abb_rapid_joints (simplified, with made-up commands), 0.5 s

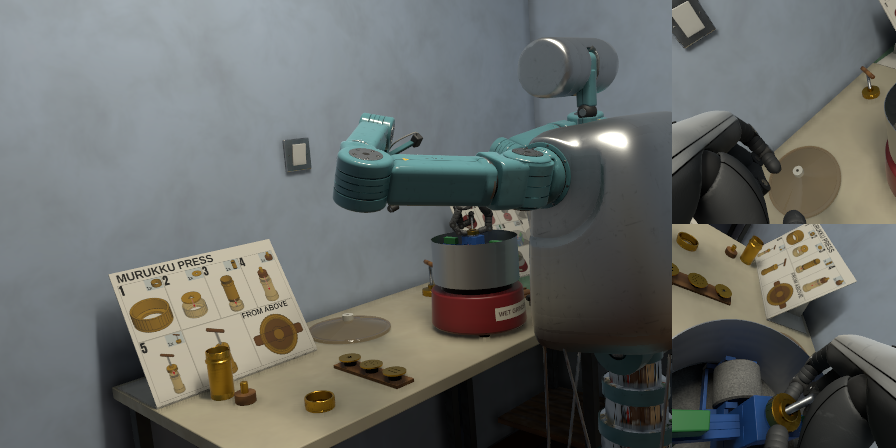R joints 112 40 -102 126 73 -52 42, 426 -52 225, 0 0 -100, 62 78 0, 13, tips 16 27 106, 17 66 108, 7 45 63. L joints 113 71 -84 125 91 -67 48, 450 217 326, -7 -25 -97, -97 25 0, 25, tips 16 -19 106, 16 -75 108, 6 -43 74. Torso joints 284. Base. Camera -634 1283 528, 76 -64 -14, -65 -75 -10
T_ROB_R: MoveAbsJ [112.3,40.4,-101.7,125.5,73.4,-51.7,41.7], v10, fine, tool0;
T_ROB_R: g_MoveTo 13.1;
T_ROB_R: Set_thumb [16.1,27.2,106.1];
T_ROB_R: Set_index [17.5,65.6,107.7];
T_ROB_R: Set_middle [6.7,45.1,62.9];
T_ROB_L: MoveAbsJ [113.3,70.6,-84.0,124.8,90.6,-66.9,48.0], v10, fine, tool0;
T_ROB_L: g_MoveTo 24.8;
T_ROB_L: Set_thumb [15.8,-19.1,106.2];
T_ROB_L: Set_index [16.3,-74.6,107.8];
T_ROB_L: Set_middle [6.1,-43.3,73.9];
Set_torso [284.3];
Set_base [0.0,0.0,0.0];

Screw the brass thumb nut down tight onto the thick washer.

T_ROB_R: MoveAbsJ [111.7,24.2,-99.0,128.4,62.0,-90.4,107.5], v150, fine, tool0;
T_ROB_R: g_MoveTo 0.0;
T_ROB_R: Set_thumb [17.7,31.1,104.4];
T_ROB_R: Set_index [18.8,58.0,104.7];
T_ROB_R: Set_middle [6.7,45.1,62.8];
T_ROB_L: MoveAbsJ [113.1,70.9,-84.1,124.9,90.5,-66.7,47.8], v10, fine, tool0;
T_ROB_L: g_MoveTo 24.9;
T_ROB_L: Set_thumb [15.8,-19.2,106.2];
T_ROB_L: Set_index [16.2,-74.6,107.8];
T_ROB_L: Set_middle [6.1,-43.4,74.0];
Set_torso [285.1];
Set_base [-0.1,0.0,0.0];
